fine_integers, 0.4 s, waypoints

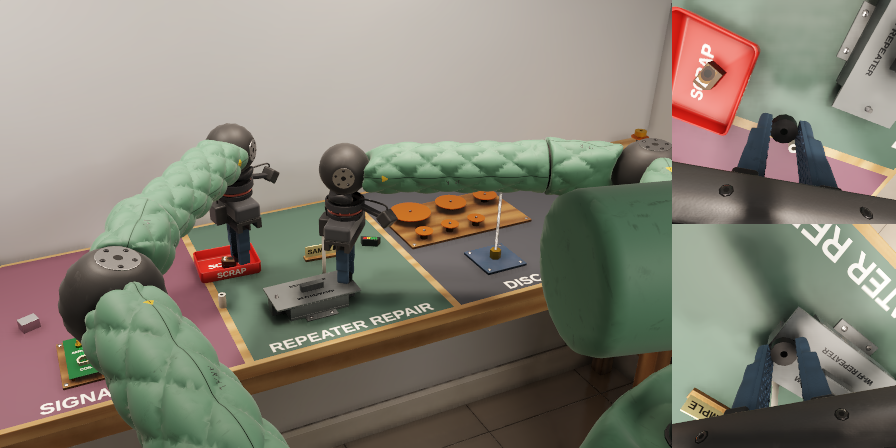R 816 -308 829, 0 0 -100, -55 84 0, 23. L 953 -170 862, 0 0 -100, -99 15 0, 24. Camera -88 461 1560, 68 -56 -47, -64 -76 -2
81588,-30808,82883,-8980,30083,-14,2343,95314,-16965,86223,20493,-23767,25,2369

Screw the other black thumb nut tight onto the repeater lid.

81591,-30797,82902,5106,30996,-20,0,95334,-16936,86185,20494,-23765,24,0
